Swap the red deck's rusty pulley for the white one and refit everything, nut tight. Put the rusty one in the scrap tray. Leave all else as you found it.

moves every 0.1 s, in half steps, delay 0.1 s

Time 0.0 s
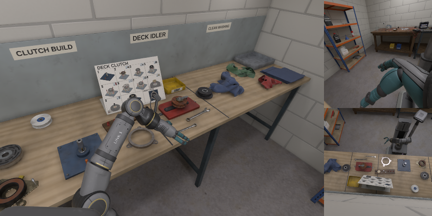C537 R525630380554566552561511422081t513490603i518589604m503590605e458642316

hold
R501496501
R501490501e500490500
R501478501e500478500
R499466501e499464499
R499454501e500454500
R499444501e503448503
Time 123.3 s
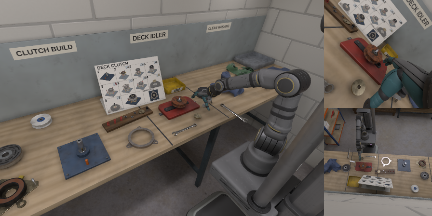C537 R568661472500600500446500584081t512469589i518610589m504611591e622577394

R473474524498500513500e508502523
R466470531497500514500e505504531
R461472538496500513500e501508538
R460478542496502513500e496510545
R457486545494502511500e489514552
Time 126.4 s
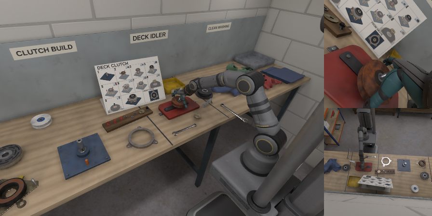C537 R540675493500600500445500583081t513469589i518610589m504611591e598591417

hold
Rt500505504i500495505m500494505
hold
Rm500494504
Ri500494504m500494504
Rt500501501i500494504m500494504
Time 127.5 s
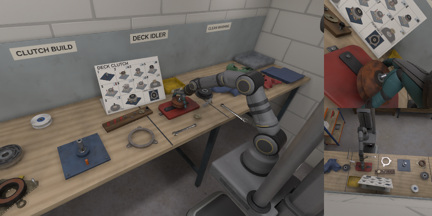C537 R540674493500600500445500583081t513477596i518603596m504597601e598591417

Rt500504503m500501500
Rt500504503m500501499
Rt500504502
hold
Rt500502501
Rt500502501
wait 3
Ri500498501m500498500
Rt500510503i500492504m500494501
Rt501520505i499486506m500491502
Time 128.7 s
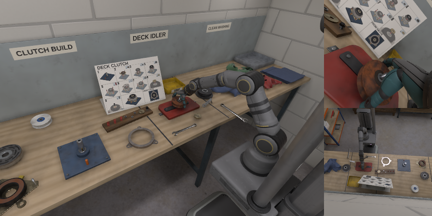C537 R540674493500600500445500583081t513484600i518603595m504597601e598591417

Rt501522504i499486505m500491502
Ri499487505m500491502
Rt500517503
Rt499516503i499488505
hold
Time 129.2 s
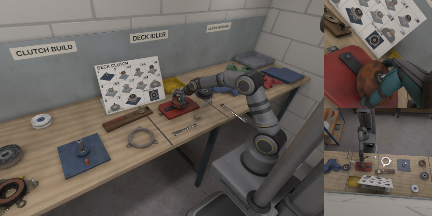C537 R540674493500600500445500583081t514492602i518598598m503594601e598591417

hold
R501502501501502499500
R500500503
R500494503
R500486503500500500500
R500474503
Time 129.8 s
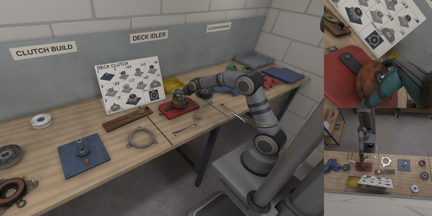C537 R540674493500600500445500584081t513491602i518598598m503593602e598591417

R501460501
R501452501
R501450501
R501450501
R501450501t498518503i499489504m501493502
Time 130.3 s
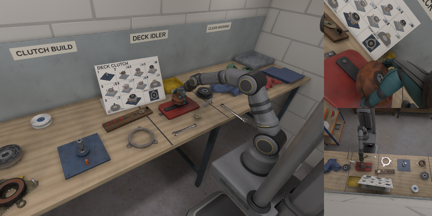C537 R539667493500600500445500584081t513490602i518598598m503593602e599590415

R501448501
R501450501
R501464499
R501480499
hold
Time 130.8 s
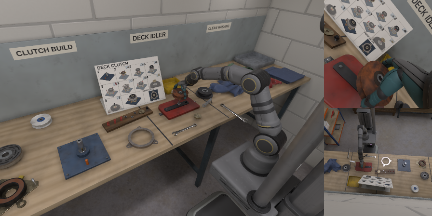C537 R539658493500600500445500584081t512490602i518598598m503594602e601588413

hold
R501496501
hold
Rm502491502 B504498500
B514493501
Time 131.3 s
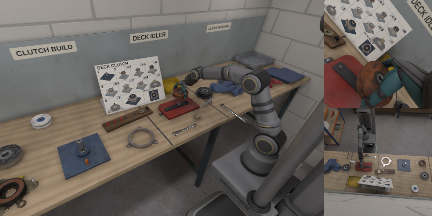C537 R539657493500600500445500584081t512490602i518598598m503593602e601587413

B528486502
B541479502
B549475502
B552474502
B549475503
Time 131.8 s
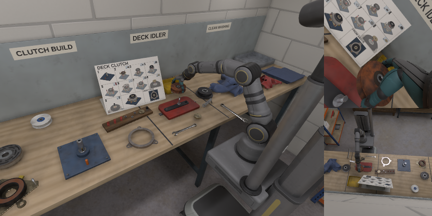C537 R537658513500600500445500583081t512490602i518598598m504593602e599588430

B541479502
Rt500518503i498490504 B529485502
B515493501
hold
hold
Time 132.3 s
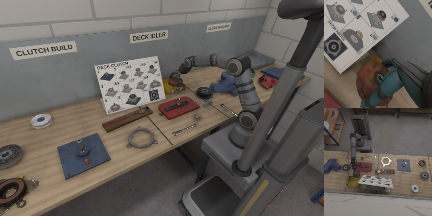C537 R534658530500600500444500583081t512490602i518598598m504593602e597587450

hold
hold
hold
hold
R498494524
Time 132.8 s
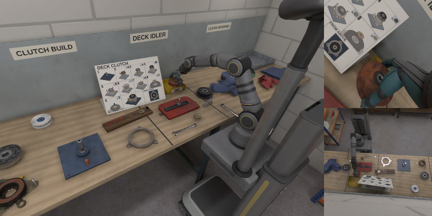C537 R534658530500600500444500583081t512490602i518598598m504593602e597588450

R493492551
R489490586t501518503i498490503m500491502
R484490607
R482496617
R484506613
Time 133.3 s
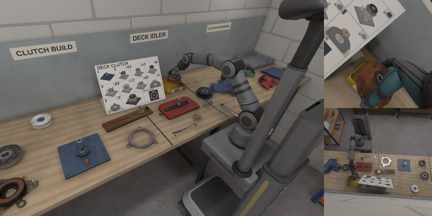C537 R532656543501600500444500583081t513490602i517597598m503593602e594594458

R489526592
R493542565501502501500
R497550540
R498546521
R500532508501500501500
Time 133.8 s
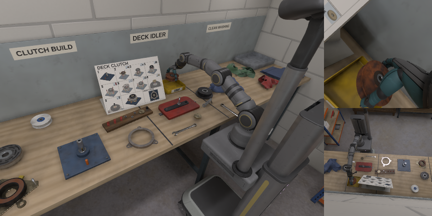C537 R530664559501600500445501583081t514490602i517597598m503593602e589614472

Rt498518503m502491502
hold
hold
hold
hold
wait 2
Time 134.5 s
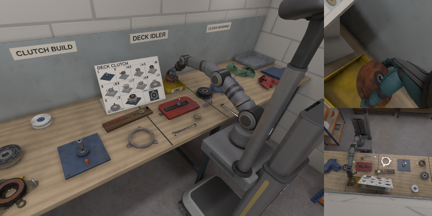C537 R529667559500600500445500583081t513490602i517597598m504593602e589616473

hold
R501514499
R503532497
R503550497
R503556497
R501550499
R501540499
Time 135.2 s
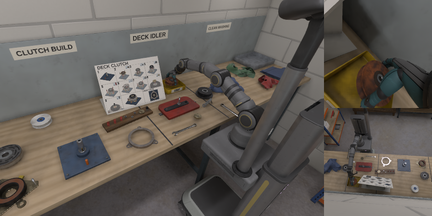C537 R530674559500600500445500583081t512490602i517597598m504593602e588616473

R501530499
R501524499
R500514500
R500506500
hold
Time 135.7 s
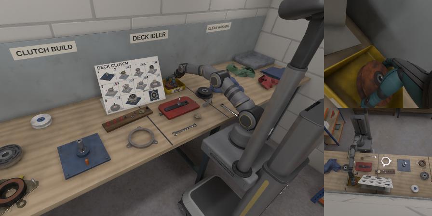C537 R530681559500600500445500583081t512490602i517597598m504593602e588618474

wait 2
R501498499t499509502i500496502m501495501
Rt501500500i500500501m500500501
Rt500499499i500501499m500501499
Rt500499499i499501499m500501499
Rt499498499i499502498m500502498
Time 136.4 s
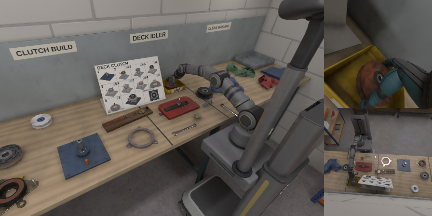C537 R530682559500600500445500583081t513488602i518599598m503595602e588619474

Rt499497499i500503498m500502498
Rt499490495i500508495m500509494
Rt502488493i500507495m500510493
R501500501t500491494i500505497m500507495
Ri500501500m500503499
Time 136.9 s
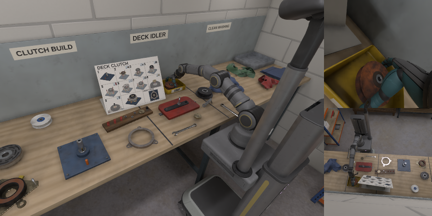C537 R530682559500600500445500583081t513478597i517606593m503603597e588618474

Rt499496497i500498502m500503499
Ri500497503m500504499
Rt500495497m500504498
Rt500494496
Rm500505498
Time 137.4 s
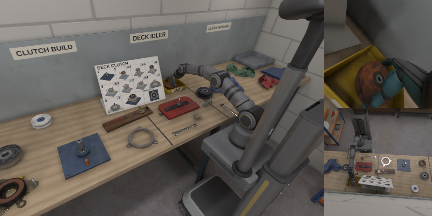C537 R530682559500600500445500583081t512477596i517605595m504603596e588619474

Rt501493495
R501496499t501496497i501497501m500502500
R501486499t501499499i500494503m500499500
R501470499t501511505i500487505m500495501
R501452499t501524509i499480507m500490502
R501438499t501528510i500481506m500489503
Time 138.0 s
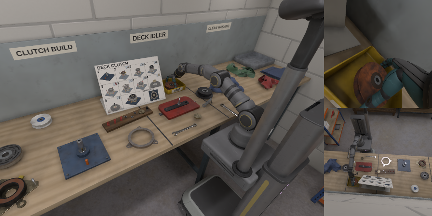C537 R530679559500600500445500583081t513482598i517595599m504600597e588618474

R510426490506500503500t501520505i500489503
R514428483508500506500t499480492i501517494m499509499
R514450483m499511498
hold
Rt500491495i500506497
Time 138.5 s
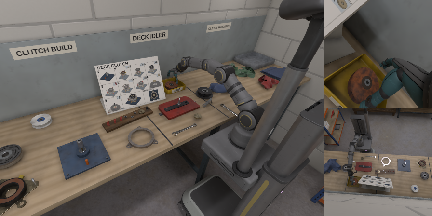C537 R531667557497600504445495583081t513482599i518599598m503601598e591608470

Rm500501499
hold
R504494496501500501500t500495497i500504497m500504497
R513482485508500506500t500492494i500508494m500508494
R526464466515500510500i500507494
R540444447524500516500
